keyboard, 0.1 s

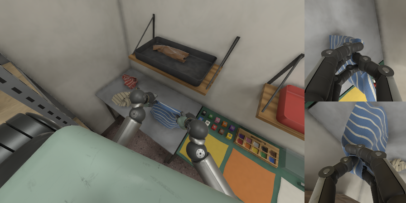R 176 593 309, 0 77 63, -84 34 -42, 0, tips 0 -4 144, 23 -9 142, 0 12 150, -23 -5 144. L 0 592 434, 29 80 53, 76 -53 39, 0, tips 0 3 141, 23 5 142, 0 -10 150, -23 10 142. Base. Head 23 54. Camera 814, 0 81 58, 100 0 0

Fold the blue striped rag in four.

R> a4 f7 s7 k1 L> a4 f7 s6 k1
